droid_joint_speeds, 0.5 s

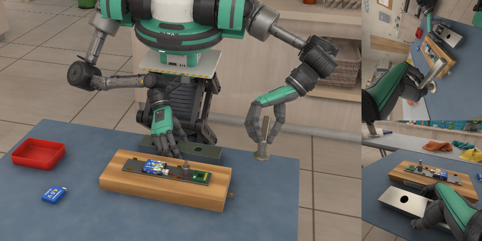R joints 39 20 -66 115 8 -71 85, 412 122 26, -1 50 -86, 100 0 0, 76, tips 16 1 124, 21 92 126, 4 92 125, -12 92 122, -27 90 109. L joints 43 67 -17 92 104 -77 -88, 540 363 194, 49 0 -87, -2 100 -1, 15, tips 15 -32 124, 21 -61 125, 4 -62 126, -12 -52 120, -28 -57 109. Torso joints 236. Base. Camera 1385 382 752, -82 -22 -53, -27 96 1

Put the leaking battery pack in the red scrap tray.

[0.15, -0.06, 0.14, 0.13, 0.20, -0.26, -0.08, 0.24, -0.001, 0.006, 0.001, 0.000, -0.003, 0.000, 0.000, -0.003, 0.000, 0.000, -0.003, 0.000, 0.000, 0.005, -0.002, 0.00, 0.00, 0.00, 0.00, 0.00, 0.00, 0.00, 1.00, 0.000, 0.000, 0.000, 0.000, 0.000, 0.000, 0.000, 0.000, 0.000, 0.000, 0.002, 0.000, 0.000, 0.000, 0.000, 0.000, 0.000, 0.000, 0.000]
